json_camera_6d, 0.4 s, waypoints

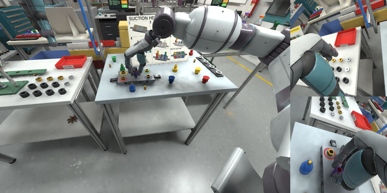R -50 -131 565, -2 70 71, -94 -24 22, 9, tips 21 42 153, 34 72 155, 9 72 154. L -333 -211 368, 0 71 71, 62 55 -55, 119, tips 22 14 152, 30 -130 154, 6 -130 154. Base. Camera 376, 0 -71 -71
{"right": {"position": [-0.050, -0.131, 0.565], "rotation": [-0.327, 0.667, -0.670, -0.945, -0.242, 0.220], "gripper": 0.009, "thumb": [0.021, 0.042, 0.153], "index": [0.034, 0.072, 0.155], "middle": [0.009, 0.072, 0.154]}, "left": {"position": [-0.333, -0.211, 0.368], "rotation": [0.783, -0.440, 0.440, 0.622, 0.553, -0.555], "gripper": 0.119, "thumb": [0.022, 0.014, 0.152], "index": [0.030, -0.130, 0.154], "middle": [0.006, -0.130, 0.154]}, "base": [0.000, 0.000, 0.000]}

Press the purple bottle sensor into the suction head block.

{"right": {"position": [-0.050, -0.121, 0.574], "rotation": [-0.327, 0.666, -0.670, -0.945, -0.242, 0.220], "gripper": 0.000, "thumb": [0.025, 0.060, 0.147], "index": [0.031, 0.060, 0.151], "middle": [0.009, 0.065, 0.151]}, "left": {"position": [-0.333, -0.211, 0.368], "rotation": [0.784, -0.439, 0.440, 0.621, 0.553, -0.555], "gripper": 0.119, "thumb": [0.022, 0.014, 0.152], "index": [0.030, -0.130, 0.154], "middle": [0.006, -0.130, 0.154]}, "base": [0.000, 0.000, 0.000]}
